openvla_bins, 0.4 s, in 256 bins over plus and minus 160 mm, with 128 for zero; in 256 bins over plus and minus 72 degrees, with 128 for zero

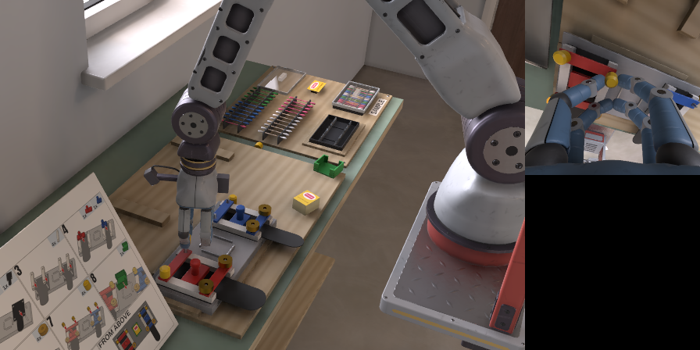R -118 109 1279, -7 83 56, 2 -56 83, 13, tips 19 -16 146, 18 13 147, -18 6 143, -18 -7 143. Camera 899, 6 -83 -56

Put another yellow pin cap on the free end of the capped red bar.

128 129 127 128 128 128 0 128 128 128 128 128 128 128 128 128 128 128 128
